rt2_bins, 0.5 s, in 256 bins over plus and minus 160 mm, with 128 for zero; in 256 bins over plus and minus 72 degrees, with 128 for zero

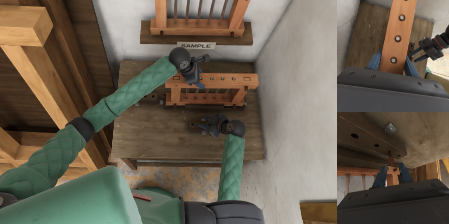R 535 -292 97, 39 57 -72, -83 56 0, 36. L 679 -264 272, 0 -52 -85, -100 0 0, 56. Base. Camera 141 -118 1271, 35 0 -94, 2 -100 0

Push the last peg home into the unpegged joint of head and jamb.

0 131 131 120 128 128 128 171 128 128 128 128 128 128 149 128 128 128
